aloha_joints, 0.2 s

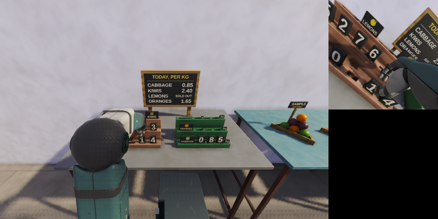R joints 89 12 110 15 1, 83 -562 106, 1 -10 -99, 1 -99 10, 23, tips 15 28 124, 24 65 126, 6 66 125. Torso joints 491. Base. Head -90 28. Camera -60 81 630, 0 -88 -47, -100 0 0
[1.557, 0.210, 1.919, 0.264, 0.010, 0.24, 0.015, 0.028, 0.124, 0.024, 0.065, 0.126, 0.006, 0.066, 0.125, 0.491, 0.000, 0.000, 0.000, -1.571, 0.490]

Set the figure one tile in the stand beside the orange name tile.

[1.555, 0.246, 1.937, 0.209, 0.012, 0.15, 0.015, 0.032, 0.124, 0.024, 0.058, 0.125, 0.006, 0.061, 0.125, 0.491, 0.000, 0.000, 0.001, -1.571, 0.490]
